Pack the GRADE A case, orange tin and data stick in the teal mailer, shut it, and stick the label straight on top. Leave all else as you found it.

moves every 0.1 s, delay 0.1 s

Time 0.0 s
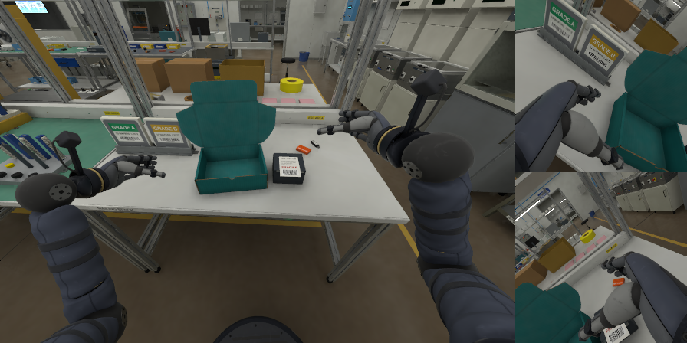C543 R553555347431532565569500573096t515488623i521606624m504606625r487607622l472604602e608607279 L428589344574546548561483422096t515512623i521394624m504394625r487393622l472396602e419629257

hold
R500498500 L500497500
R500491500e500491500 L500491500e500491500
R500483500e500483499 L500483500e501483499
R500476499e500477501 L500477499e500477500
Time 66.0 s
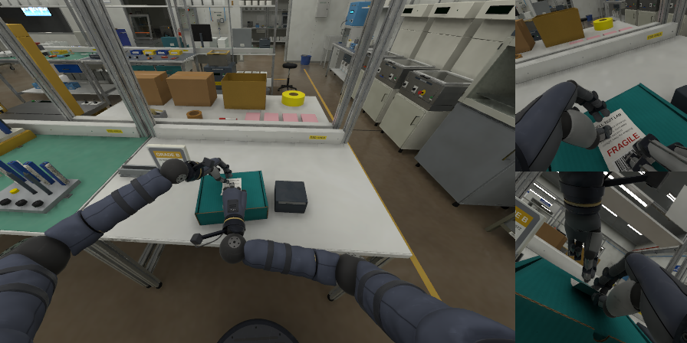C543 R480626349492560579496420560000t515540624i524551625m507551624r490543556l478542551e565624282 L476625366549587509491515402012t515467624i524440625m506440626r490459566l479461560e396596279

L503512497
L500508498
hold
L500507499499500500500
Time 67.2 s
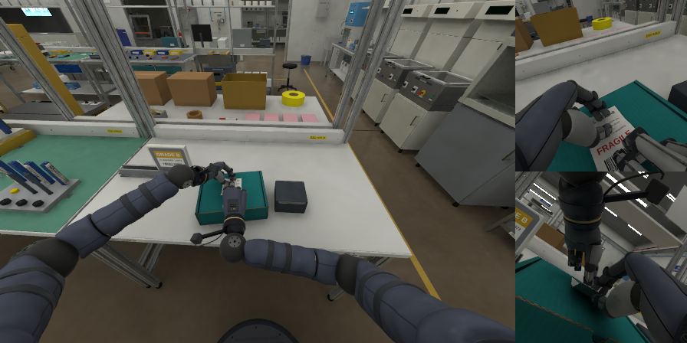C543 R480625349492560579496420560001t515537624i524553625m507553624r490543556l478542551e565624282 L478627366550586510491516402010t516465624i524440625m507440625r490459566l479461560e396597279

R500499499t500491500m500508501r500499504l500499503
R500500497t500491500r500498507l501498506 Lt497505501
R501500492i500503500r500499505l500499504 Lt497506501
R503499486r500500504e504502497
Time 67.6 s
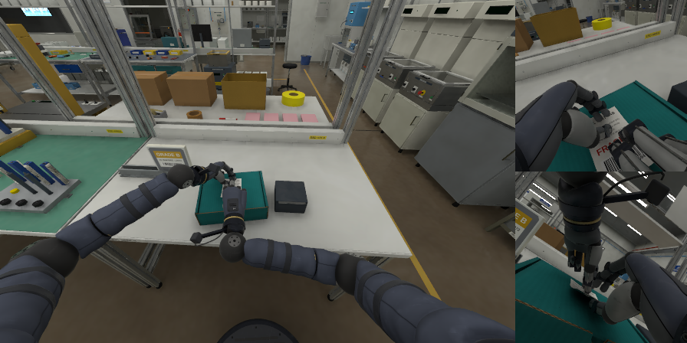C543 R480624349492560579496420560019t515528624i524562625m507562625r490541560l478540554e565624282 L478627366550586510491516402011t516466624i524440625m506441625r490459566l479461560e396597279

R509497479499500500500r500500502l500500502e510503495 Lm500497501
R517494476498500500500r500500502e517504492 L499505500t495501499m500496501
R531489481496500500500t498499500r500500502e529501493 L499499500t492494498e497496501
R544484491495500500500r500500502l500500501e541494495 L499493496t491491498
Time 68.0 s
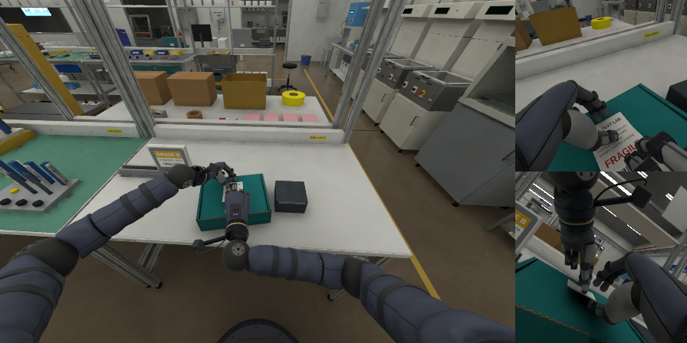C543 R484623342492561579497421561022t516526624i524563625m507563625r490541564l478539558e569625280 L479627365550586509491515402022t520477626i524440625m506440625r490459566l479461560e396597279

R552482498495500499500t498501500e547489496 L502492482t493493498m500501500
R552482500495500499500l501500501e548486496 L504496469t500496500
R550483499495500499500t500502500e547483495 L504502468t503498500
R547483500495500499500t500502500e544480494 L502507475
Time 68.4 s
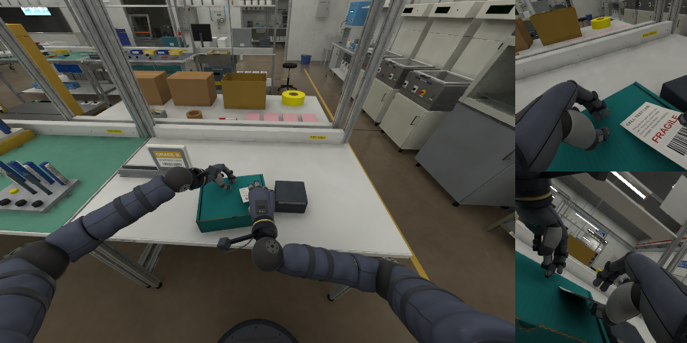C543 R504616340492567574496425566022t514526624i524563625m507563625r490541566l478539559e588621278 L479625358549586509491515402013t511467624i524440625m506439626r490459566l479461560e393596276

R538487501496501499500e535483494 L501510486t503500500
R526491501497501500500t500502500e523487495 L501511496
R513496500e512493497 L500508500
Rt500501500
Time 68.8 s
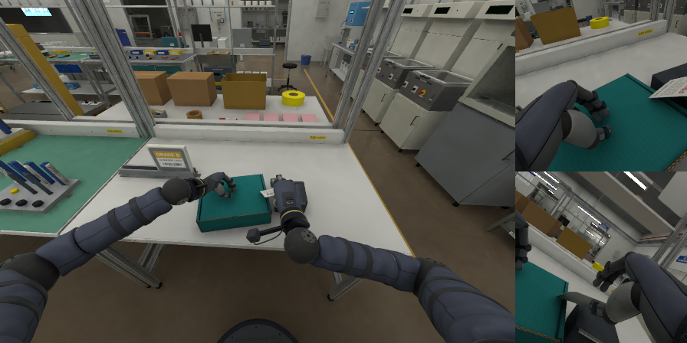C543 R520611340493571570496429571020t514528624i524563625m507563625r490541566l479539559e603614276 L480628352550586510491516402011t515466624i524440625m506440625r490459566l479461560e391598272

Rt500501501
hold
Lt499502501
Rt501500500
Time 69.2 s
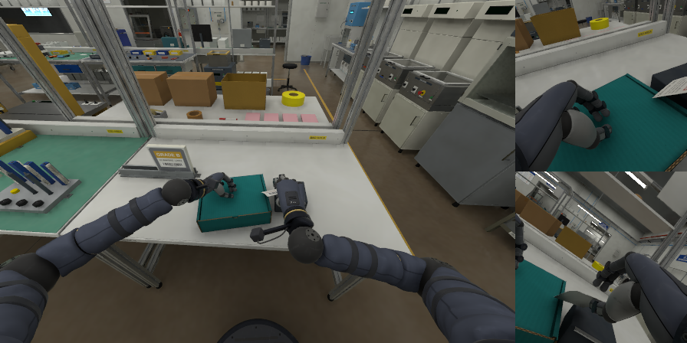C543 R521610340493571570496430571019t515529625i524563625m507563625r490541566l479539559e604614276 L480628352550586510491517402011t515466624i524440625m506440625r490459566l479461560e391598272

R500500502
R500501502
R500501502 Lt499503501
Lm500499501
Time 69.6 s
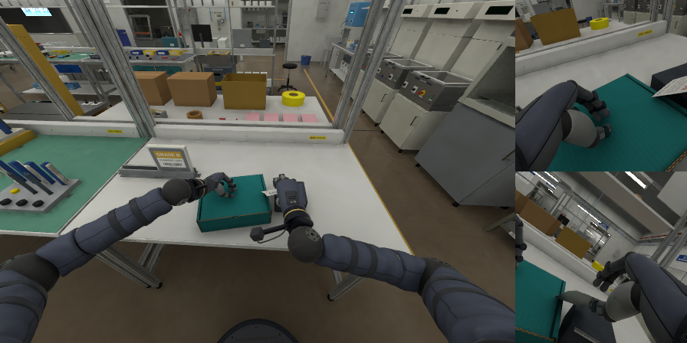C543 R522610340493571570496430571019t515529625i524563625m507563625r490541566l479539559e604614276 L480628352550586510491517402011t516465624i524440625m506440625r490459566l479461560e391598272

hold
Rt500499499 Lt499504500
Rt500507499i500496500m500496500 L500503500
Rt500506499 L500495500t498505501
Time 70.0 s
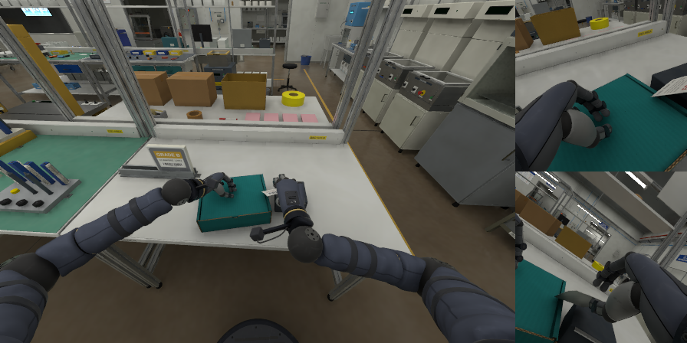C543 R522611340493571570496430571019t515529624i524563625m507563625r490541566l479539559e604614276 L480628352550586510491517402011t516466624i524440625m507440625r490459566l479461560e391598272

Rt500505500m500495500 L494488502m499500501
Rt500503500i500496500m500495500 L484483504t499500500
Rt500503500i500496500m500495500 L475485505500499500500t501497499
Rt500503500i500496500m500495500 L469488506500498500500m500501499
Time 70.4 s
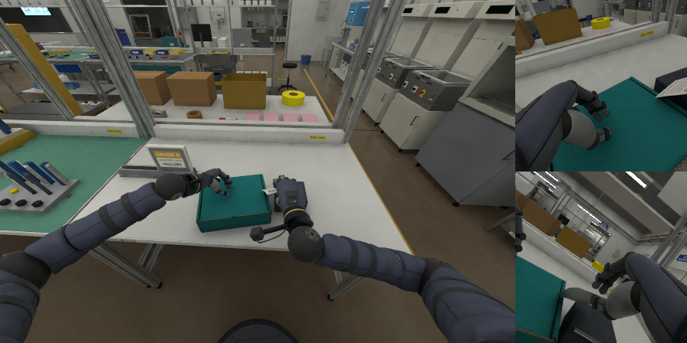C543 R521611340493571570496430571007t515535624i524558625m507557625r490541566l479539559e604614275 L475623353549586509491516402015t514469625i524440625m506439626r490459566l479461560e389595272

Rt499503500i500496500m500495500 L467492508t501498500
Rt499503500i500496500 L467493508500499500500
R499496501t500499500i500496500 L472494507500499500500
R498488501t500502499i500500499m499499499 L478495505500499500500
